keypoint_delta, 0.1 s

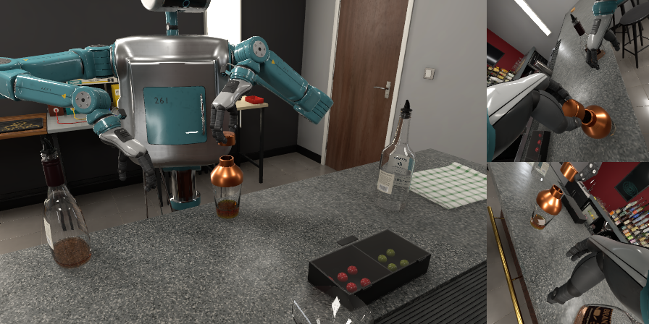R -271 366 788, 0 100 0, 86 0 -50, 85, tips 15 -3 125, 21 97 126, 4 96 126. L -45 258 829, 0 100 0, 50 0 86, 36, tips 15 -20 124, 20 -71 125, 3 -71 125. Base. Camera 496, 0 37 93, 100 0 0

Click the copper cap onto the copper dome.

R500500500t500500500i500500500m500500500 L499502498494499491509501516t503459484i500528490m501515495 B500500500
